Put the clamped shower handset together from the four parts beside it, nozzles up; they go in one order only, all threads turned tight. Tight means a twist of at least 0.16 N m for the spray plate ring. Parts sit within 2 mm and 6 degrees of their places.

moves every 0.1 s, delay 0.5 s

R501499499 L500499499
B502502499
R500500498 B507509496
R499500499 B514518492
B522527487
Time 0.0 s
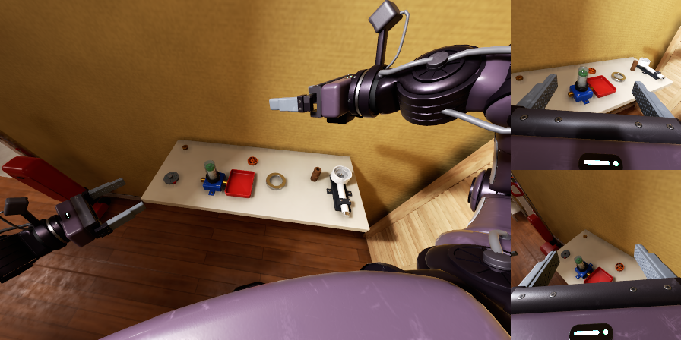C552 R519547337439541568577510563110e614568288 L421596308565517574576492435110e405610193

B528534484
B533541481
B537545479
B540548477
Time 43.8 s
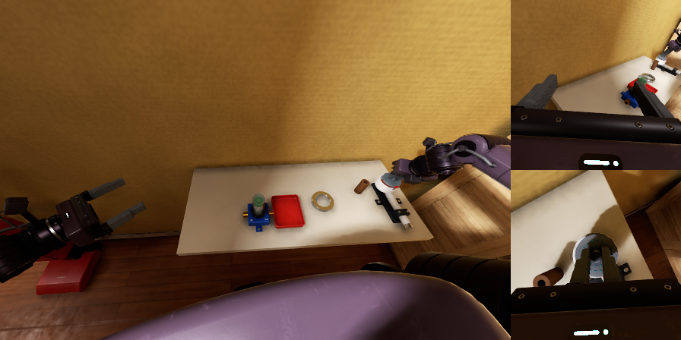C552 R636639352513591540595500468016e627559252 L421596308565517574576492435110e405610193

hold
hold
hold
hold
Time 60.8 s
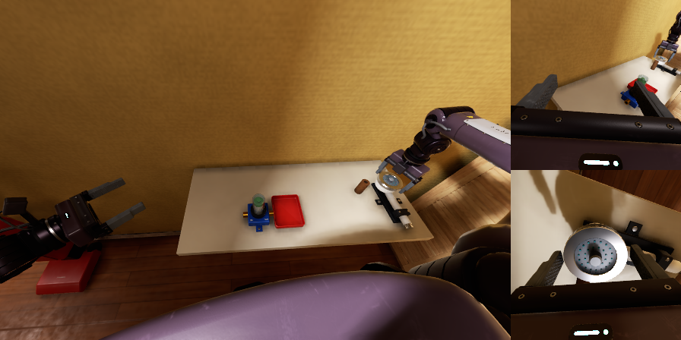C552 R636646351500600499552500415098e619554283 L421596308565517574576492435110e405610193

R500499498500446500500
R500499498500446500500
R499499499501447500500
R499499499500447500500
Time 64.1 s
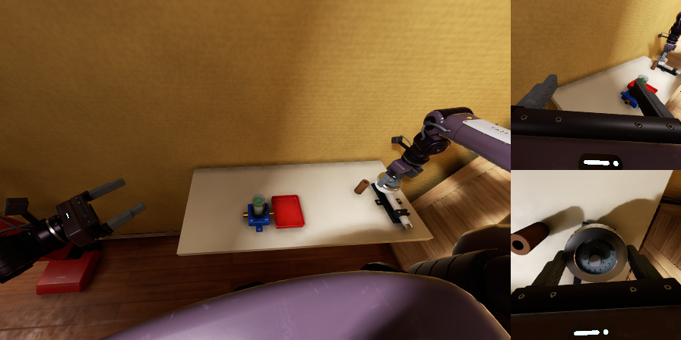C552 R636646351500600500597500525086e619553283 L421596308565517574576492435110e405610193

R499499499500553500500
R499499499500553500500
R499499499500554500500
R499499499500554500500
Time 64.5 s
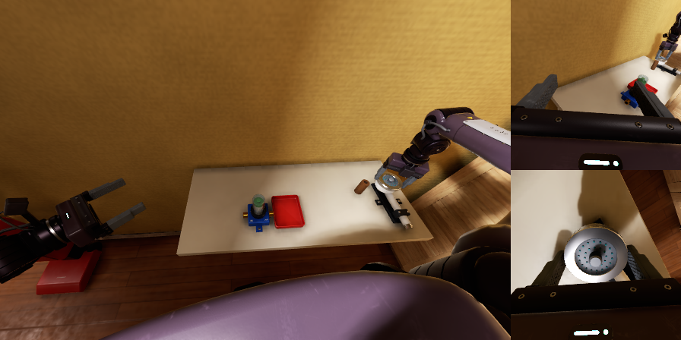C552 R636646351500600500584500446086e619554283 L421596308565517574576492435110e405610193

R499499499500553500500
R499499499500553500500
R499499499500553500500
R499499499499554500500e497499503
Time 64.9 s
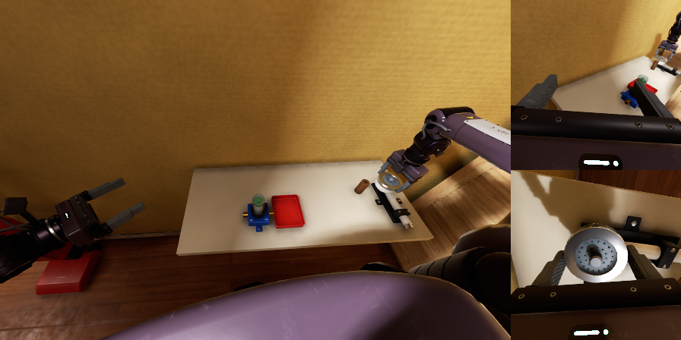C552 R636646351500600500519500402086e619554283 L421596308565517574576492435110e405610193

R499499499500554500500
R499499499500554500500
R499499499500554500500
R499499499500553500500
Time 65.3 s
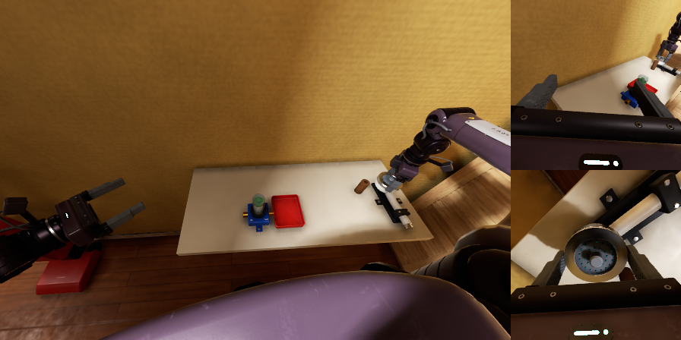C552 R636646351500600500441500419086e619555283 L421596308565517574576492435110e405610193

R499499499500553500500
R499499499500554500500
R500499499500554500500
R500499499500553500500
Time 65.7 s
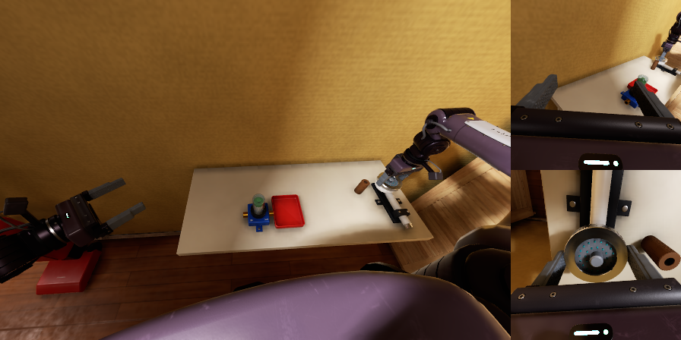C552 R636646351500600500401500488086e619555283 L421596308565517574576492435110e405610193

R500498499500550500512
R500498499500531500500
R500498499500511500500
Re499497503
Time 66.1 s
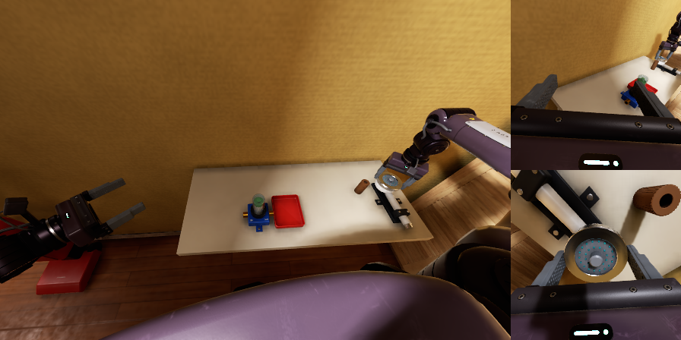C552 R636646351500600500423500564086e619556283 L421596308565517574576492435110e405610193

hold
hold
hold
hold
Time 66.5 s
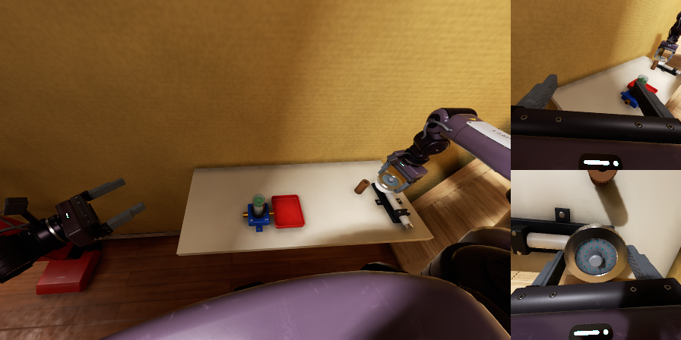C552 R636646351500600500479500598086e619557282 L421596308565517574576492435110e405610193

hold
hold
R498499498
hold
hold
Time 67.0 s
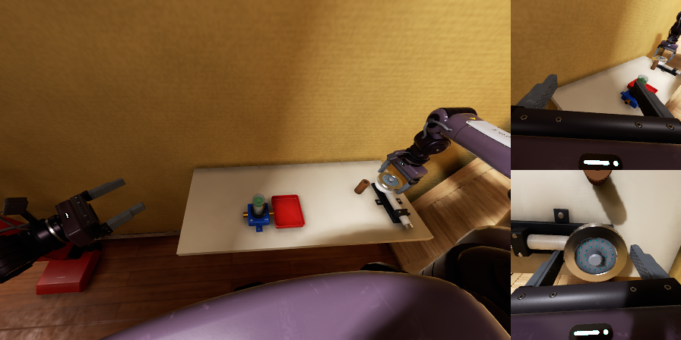C552 R636646351500600500481500598098e619556283 L421596308565517574576492435110e405610193

hold
R499499499500479500500
R499499499500458500500
R499499499500452500500
R500499498500452500500
R500498498501451500500
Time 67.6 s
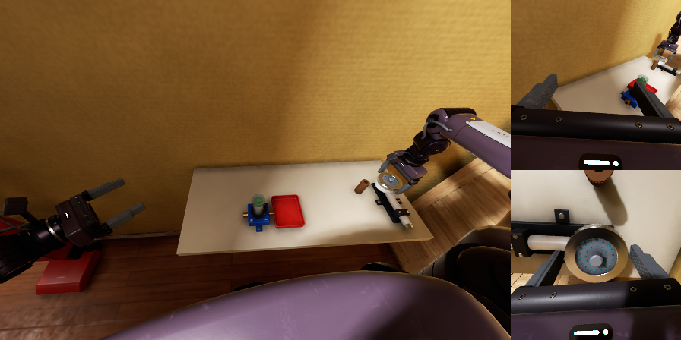C552 R635646351500600500481500598098e619556283 L421596308565517574576492435110e405610193

R500498499501451500500
R499499499500451500500
R499499499500451500500
R499499499500451500500e499496504
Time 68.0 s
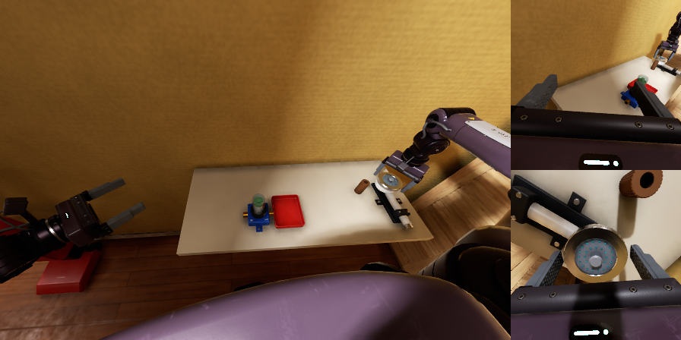C552 R635646351500600500430500571098e619556283 L421596308565517574576492435110e405610193

R499499499500455500500
R499498500501472500500
hold
R500498498500499499500
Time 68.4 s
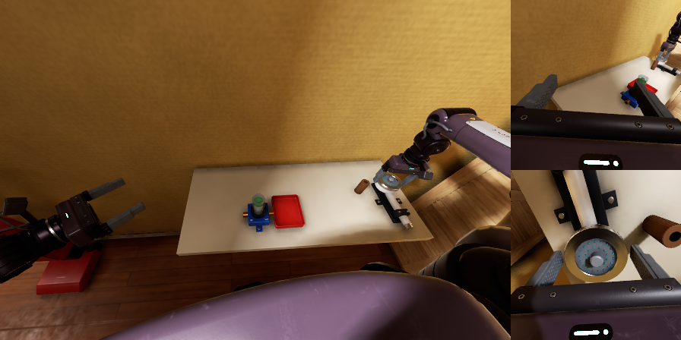C552 R636646351500600500400500504098e619556283 L421596308565517574576492435110e405610193

R499499498500500499495
hold
R499499499
hold
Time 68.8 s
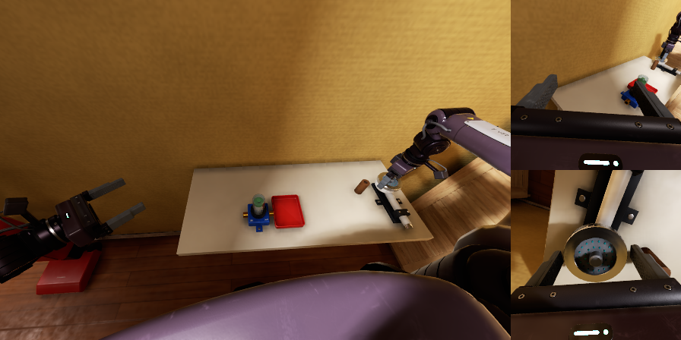C552 R636646351499600500412500453098e619555283 L421596308565517574576492435110e405610193

R499499499500500500495
hold
R499498499500500500495
hold
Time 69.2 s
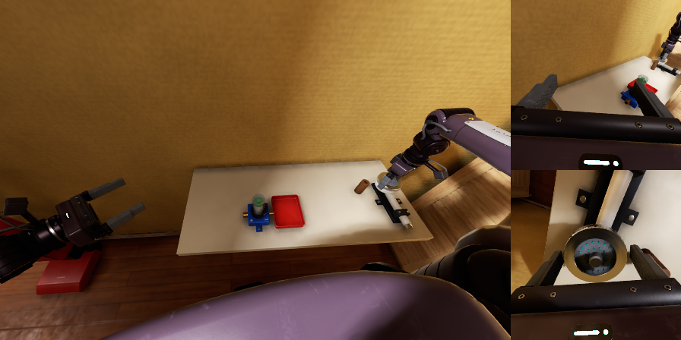C552 R636646351500600500412500453093e619555282 L421596308565517574576492435110e405610193

R499498498500500500495
hold
R499498498500504500500
R499498498500521500500
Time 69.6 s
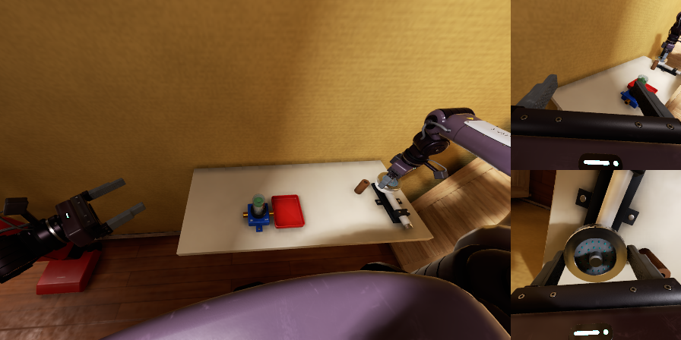C552 R636646351500600500412500453085e619555283 L421596308565517574576492435110e405610193

R499498498500540500500
R499498498500548500500
R499498498500549500500
R499498498500549500500
R499498498500548500500
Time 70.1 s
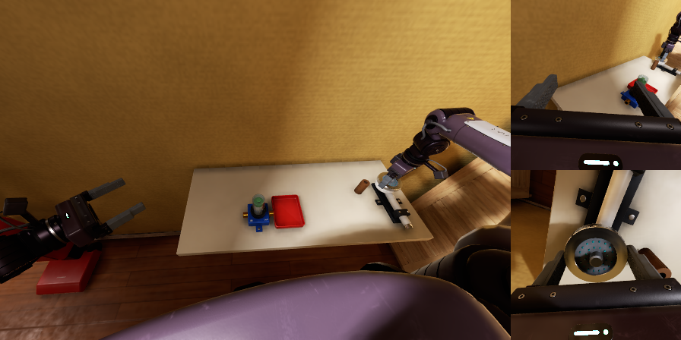C552 R636646351500600500411500455085e619555282 L421596308565517574576492435110e405610193

R499498498500540500500
R499498498500530500500
R499498498500522500500
R499499499501518500500
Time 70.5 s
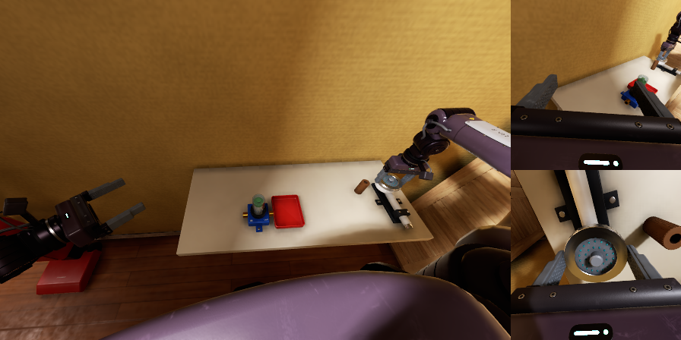C552 R635646351500600500402500520085e619556282 L421596308565517574576492435110e405610193

R500499499501512500500
R500499499500506500505
hold
R500499499500503500505
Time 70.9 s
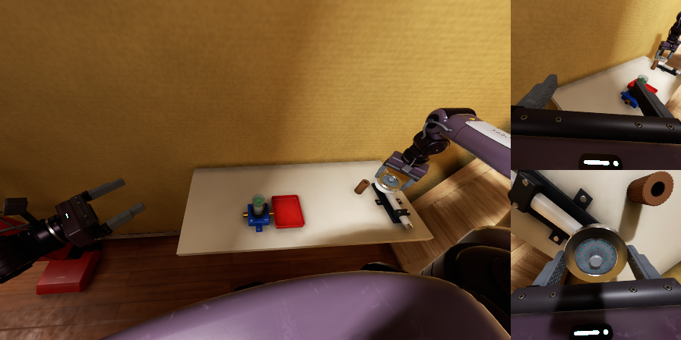C552 R635646351500600500429501570086e619556282 L421596308565517574576492435110e405610193

hold
hold
hold
hold
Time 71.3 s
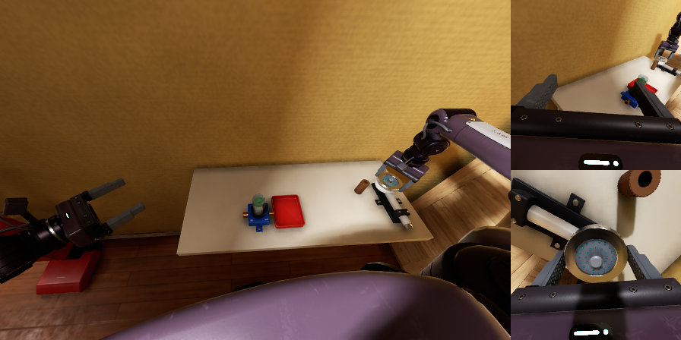C552 R635647351500600500439500579087e619557282 L421596308565517574576492435110e405610193

hold
R500499499500503500514
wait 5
R498495499
R499490499
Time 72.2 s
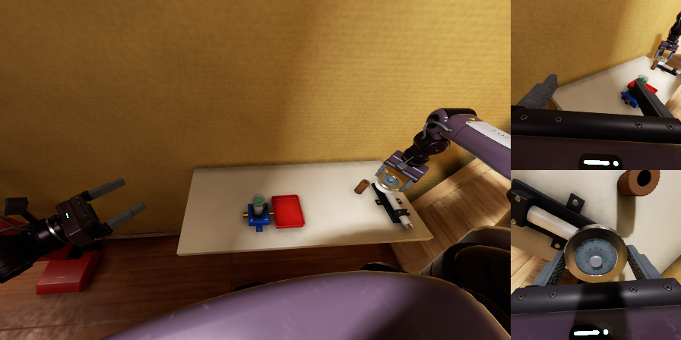C552 R636647351499600500440500580094e619557283 L421596308565517574576492435110e405610193

R499484497501498498500
R497478495503495496500
R493474491505492495500
R489472486506489494500
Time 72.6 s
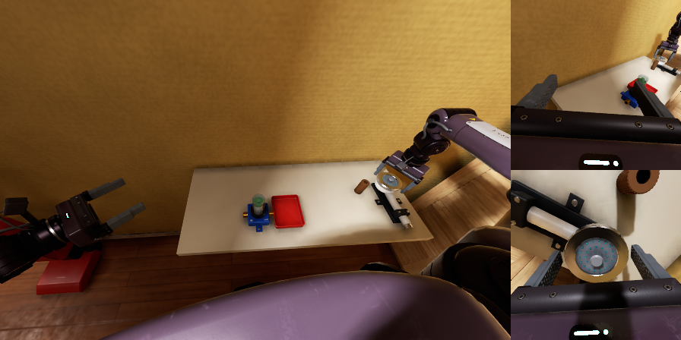C552 R636646351500600500441500581100e619557283 L421596308565517574576492435110e405610193

R487473482506488493500
R485474481507488492500
R484477481507488492500e508497465
R484481481506488493500e506499468
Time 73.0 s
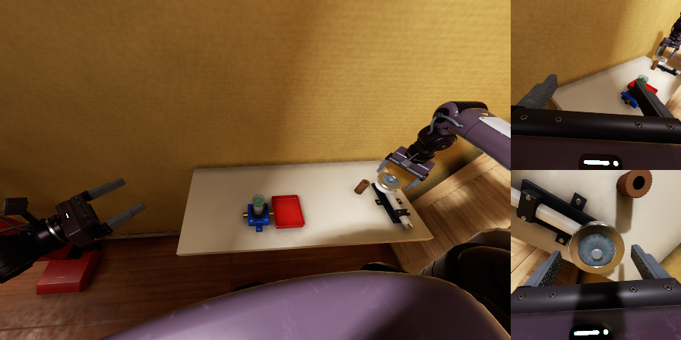C552 R635639350503600503437500578100e621555278 L421596308565517574576492435110e405610193

R486489484505490495500e503499475
R491498490503494497500e501497486
R496504494501497498500e500497495
Re500498499
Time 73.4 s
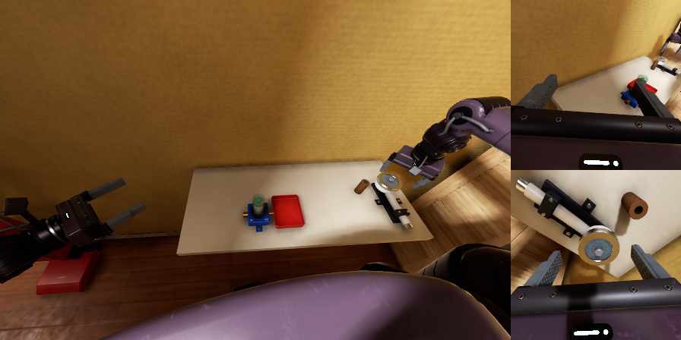C552 R629627343513598515424501565100e626551263 L421596308565517574576492435110e405610193

hold
hold
hold
hold
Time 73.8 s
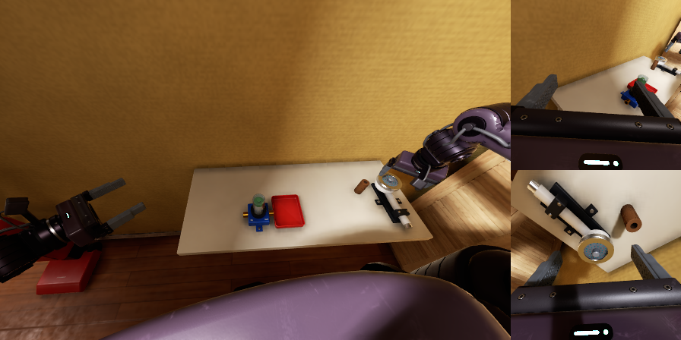C552 R624624338518596523417503556100e628550252 L421596309565517574576492435110e405610194

hold
R500499500
hold
R500499499
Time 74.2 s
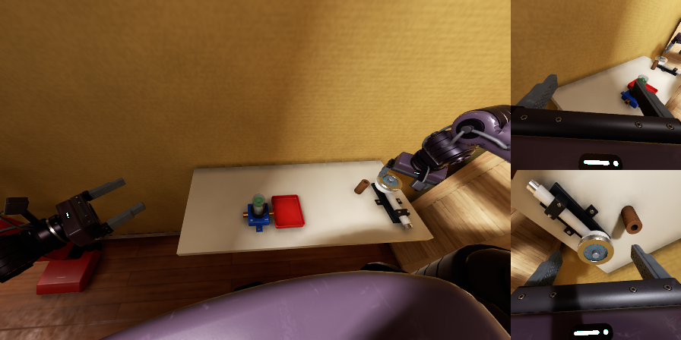C552 R624625337518596523417503555100e628550251 L421596308565517574576492435110e405610193

hold
hold
hold
hold
hold
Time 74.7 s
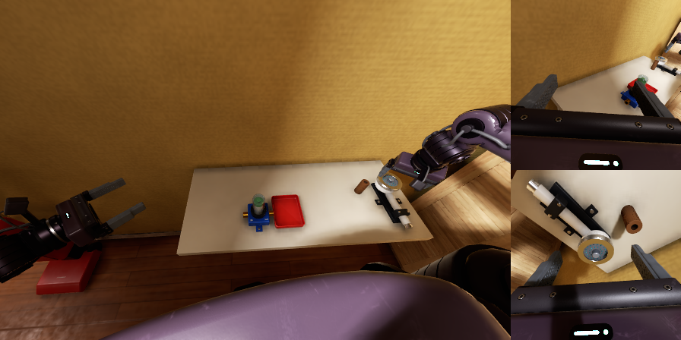C552 R624625338518596523417503555100e628550251 L421596308565517574576492435110e405610193

hold
hold
hold
hold
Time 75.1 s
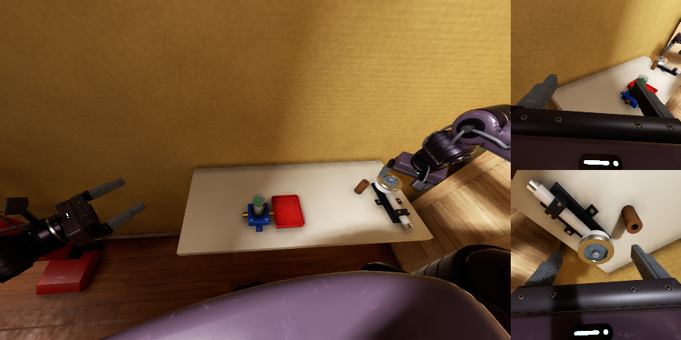C552 R625625338518596523417503555100e628550251 L421596308565517574576492435110e405610193

hold
hold
hold
hold
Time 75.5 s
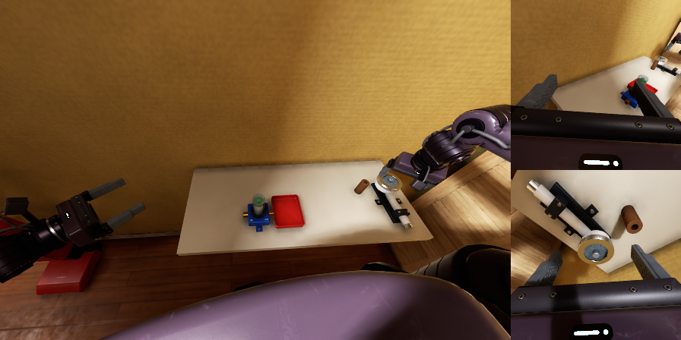C552 R625625338518596523417503555100e628550251 L421596308565517574576492435110e405610193

done
